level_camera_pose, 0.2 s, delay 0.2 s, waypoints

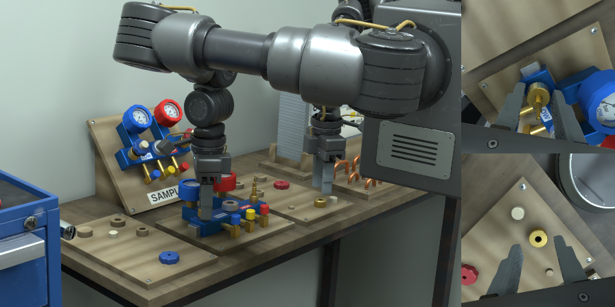R 222 546 1584, 0 100 0, 30 0 -95, 39. L -27 545 1409, 0 100 0, -11 0 99, 33. Base. Camera 595, 1 29 96, 100 -4 0
R555637646500600500530500405039 L493636602500600500489500599033 B500500500

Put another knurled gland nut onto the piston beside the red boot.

R555636646 L493636602500600500442500581033
